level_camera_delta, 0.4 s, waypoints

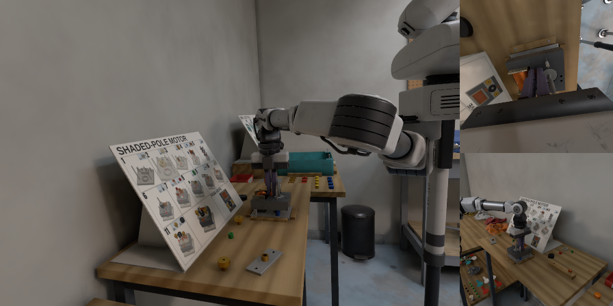R 115 234 798, 0 100 0, 95 0 -31, 5. Base. Camera 304, -1 13 99, 100 7 0

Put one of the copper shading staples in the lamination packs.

R500500500500500500515 B500500500
